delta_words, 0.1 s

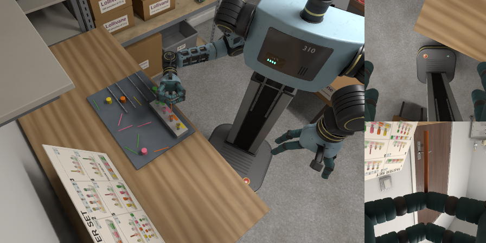R -11 795 574, 5 1 -100, 100 0 5, 0, tips 19 -4 108, 19 6 108, -19 5 108, -19 -5 108. L 333 595 270, 0 100 0, -88 0 48, 112, tips 19 66 131, 19 -66 131, -19 -66 131, -19 66 131. Base. Camera 965, 3 85 53, 100 -4 0

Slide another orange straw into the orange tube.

R down 6 away 1 tipnear 1t500510491i500485486m500485487r500515487 L right 0 B500500500
